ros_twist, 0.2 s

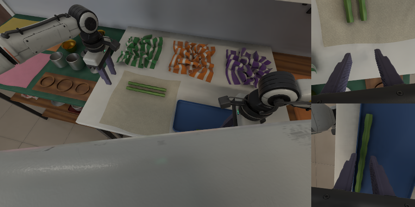R 240 -275 831, -11 4 -99, 93 -35 -11, 28. L 548 159 844, 0 0 -100, -95 31 0, 50. Base. Head -6 62. Camera 134 -7 1326, 47 -5 -88, -10 -99 0

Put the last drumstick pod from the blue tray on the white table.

right_twist: {linear: {x: -0.004, y: -0.002, z: -0.028}, angular: {x: 0.00, y: 0.00, z: 0.00}}
right_gripper: {position: 0.028}
left_twist: {linear: {x: 0.000, y: 0.000, z: 0.000}, angular: {x: 0.00, y: 0.00, z: 0.00}}
left_gripper: {position: 0.050}
cmd_vel: {linear: {x: 0.000, y: 0.000}, angular: {z: 0.00}}
head: {pan: 0.00, tilt: 0.00}
